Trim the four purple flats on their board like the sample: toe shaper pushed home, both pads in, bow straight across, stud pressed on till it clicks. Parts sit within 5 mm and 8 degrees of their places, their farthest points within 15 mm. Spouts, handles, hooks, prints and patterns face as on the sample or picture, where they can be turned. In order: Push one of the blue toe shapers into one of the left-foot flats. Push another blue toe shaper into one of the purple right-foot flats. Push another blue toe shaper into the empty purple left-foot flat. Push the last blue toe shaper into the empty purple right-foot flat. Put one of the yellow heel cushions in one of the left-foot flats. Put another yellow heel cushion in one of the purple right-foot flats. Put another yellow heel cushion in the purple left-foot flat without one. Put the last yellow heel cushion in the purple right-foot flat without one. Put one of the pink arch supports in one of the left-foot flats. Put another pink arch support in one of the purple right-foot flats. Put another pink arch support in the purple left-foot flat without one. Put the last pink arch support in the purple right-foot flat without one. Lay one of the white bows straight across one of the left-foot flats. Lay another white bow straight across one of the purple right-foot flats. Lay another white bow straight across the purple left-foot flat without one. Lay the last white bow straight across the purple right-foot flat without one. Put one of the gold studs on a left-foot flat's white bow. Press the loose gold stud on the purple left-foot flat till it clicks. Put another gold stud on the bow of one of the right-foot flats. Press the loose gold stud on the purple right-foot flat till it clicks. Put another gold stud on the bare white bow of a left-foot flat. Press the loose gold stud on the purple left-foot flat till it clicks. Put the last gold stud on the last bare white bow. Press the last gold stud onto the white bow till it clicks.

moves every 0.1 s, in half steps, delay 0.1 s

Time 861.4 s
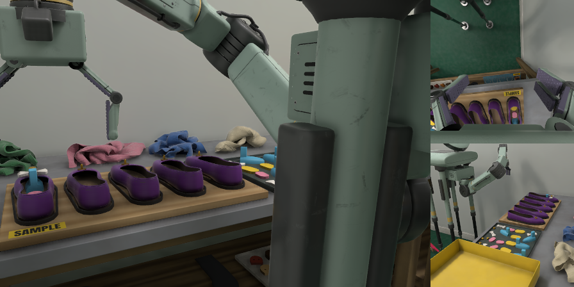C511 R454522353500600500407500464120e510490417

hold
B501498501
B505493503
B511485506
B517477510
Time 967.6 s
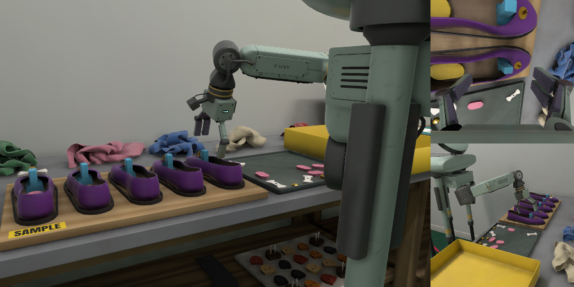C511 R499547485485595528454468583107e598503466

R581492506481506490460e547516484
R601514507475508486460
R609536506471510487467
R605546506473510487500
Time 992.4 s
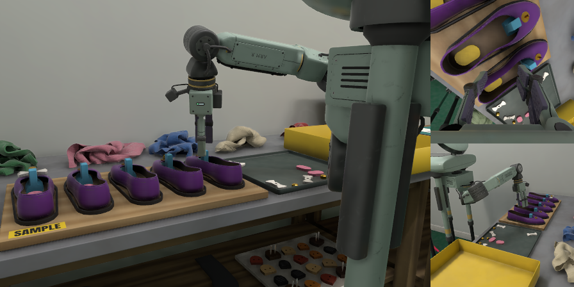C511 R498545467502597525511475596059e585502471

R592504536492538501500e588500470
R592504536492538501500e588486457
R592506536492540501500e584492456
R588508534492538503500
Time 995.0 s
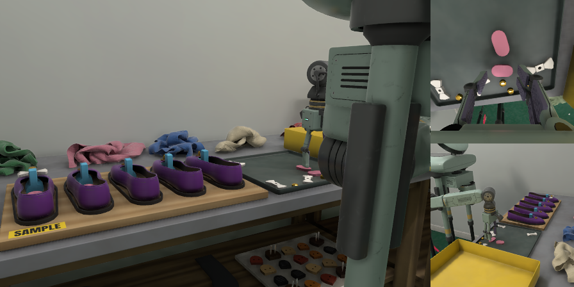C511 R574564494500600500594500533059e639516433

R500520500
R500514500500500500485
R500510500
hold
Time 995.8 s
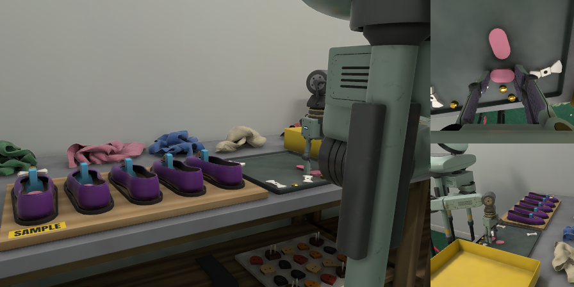C511 R574569494500600500594500533048e640518433

R500484500
R498468498500498500500
R489450495502494498500
R475446490502486496500
R456454484501476494500
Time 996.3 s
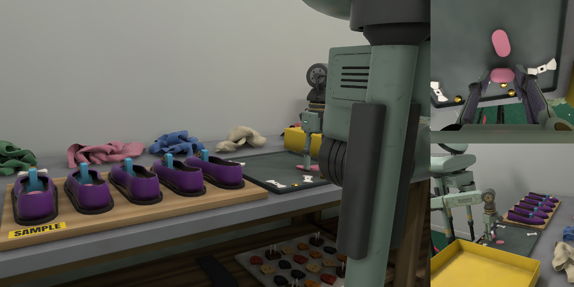C511 R572561493501600501594499535048e638513434

R438468478503468494500
R431478476503464494500
R431480474503464494500
R429482475505462493500
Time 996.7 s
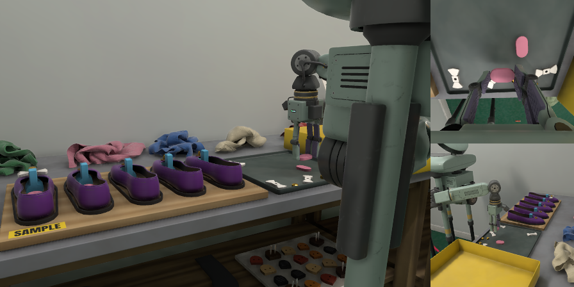C511 R560555489505600504583494556048e632508441

R429482475505462493500
R429482475505462493500
R429480475506464495500
R429480475508464495500
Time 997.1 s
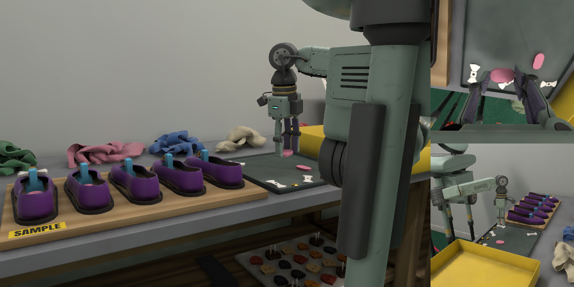C511 R545551483509599510564487575048e623503449

R429480475508464495500
R427482475508462495500
R429484475508462497500e449492537
R429486477508462497500e449492535
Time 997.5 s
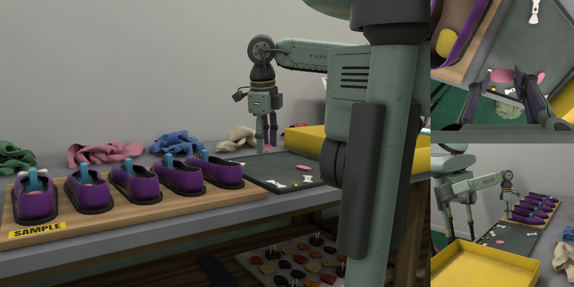C511 R530547478509598518542480589048e612499456

R429488477508464499500
R427490475508464499500
R427492475508464499500
R427496475508462499500
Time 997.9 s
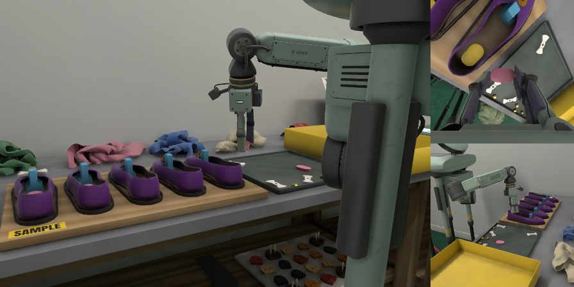C511 R515544473505597525517474595048e600497462

R427498475508462499500
R427500473508462501500
R425500473508464503500
R425500473508464503500e442510524
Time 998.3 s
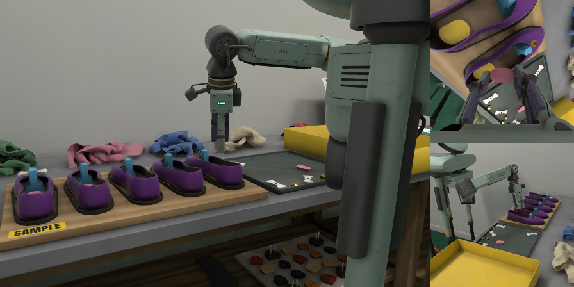C511 R500544467497595531491469595048e588495466

R425500473508462503500e435534534
R425500475508462503500e435534530
R427502477508464503500e444518519
R440510484508468503500
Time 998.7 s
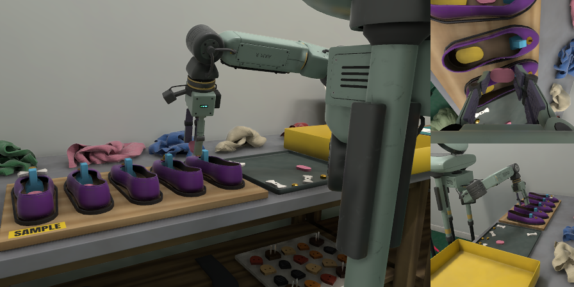C511 R485544462487593535467463587048e575500472

R455520492506474503500
R476528504
R493528511500494502500
R503518510
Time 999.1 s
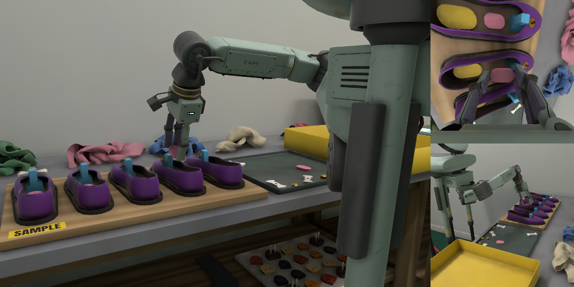C511 R477548461480591536455459580048e572503473

hold
R500500500
hold
hold
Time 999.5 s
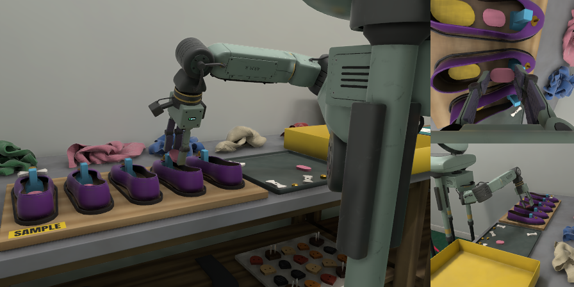C511 R477550462480591535455459579048e573504474

hold
R500510498
R500520498
R500528498
R500530500
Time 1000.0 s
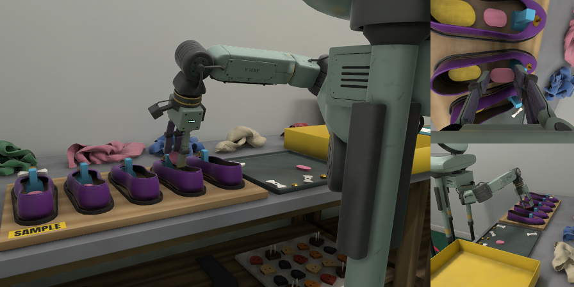C511 R477552462480591536455459579048e573505474

R500530500
R500526500
R500514498
R500506500500502500510
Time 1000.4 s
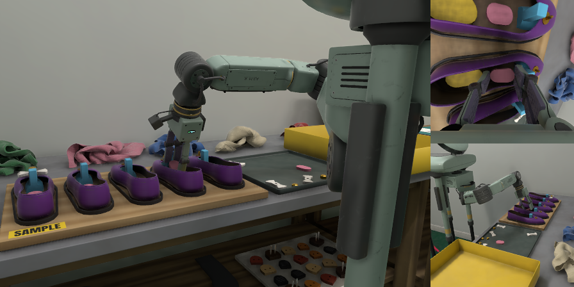C511 R477558462480591535455459579048e573507475

R500500500500502500505
hold
hold
hold
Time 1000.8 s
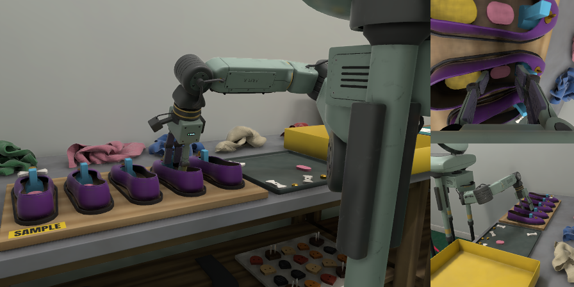C511 R477558462480591536456459580053e572507475

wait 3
R500484500
R502464500500500500506
R506442503500498500500
R517436508498498498500
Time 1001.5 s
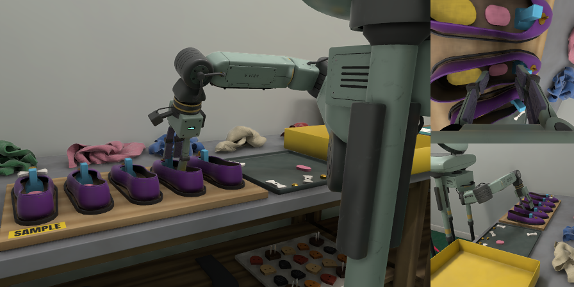C511 R477552462480591536455459579057e573504474

R540450520496498496500
R563472532493498495500
R587490544489496495500e588536492
R597500549487496493500e597546489
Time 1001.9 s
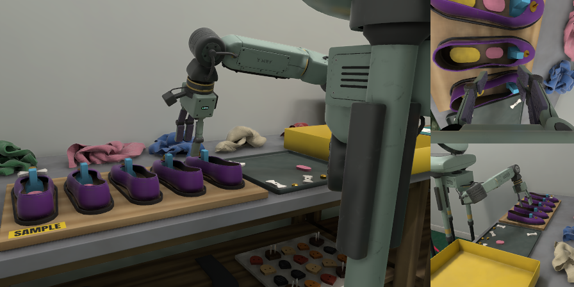C511 R489544468482593531452464580059e586505472

R603506551487494493500e597548481
R601506551489494491500e590534471
R601510551489496491500e590512457
R601512551489496491500e584508454
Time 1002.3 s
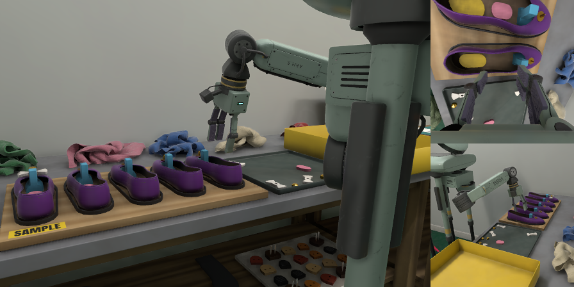C511 R510546478485596522448474581059e606513466

R601516551489496491500e574512455
R603518552487496491500e569496447
R601518551487494491500e560496450
R599516549489494491500e548504459
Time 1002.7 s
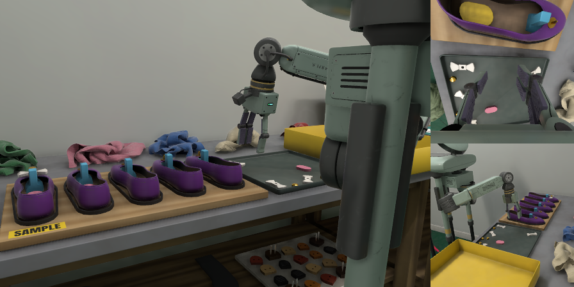C511 R532549489490599513443484581059e621514455

R599518549489496491500e542492458
R603518552489496491500e534488461
R601516549491494491500e525494469
R599520549491494491500e519484470
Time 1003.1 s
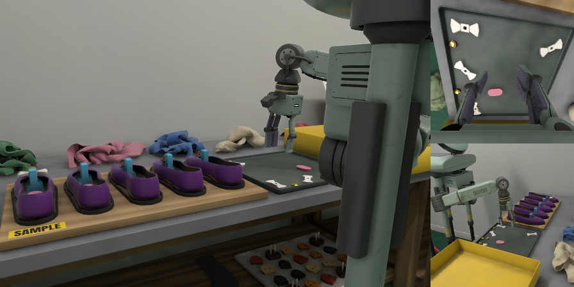C511 R552553499495600505440493579059e628513448

R585524544491496491500e514482477
R565530534493498493500
R540534522
R523532514
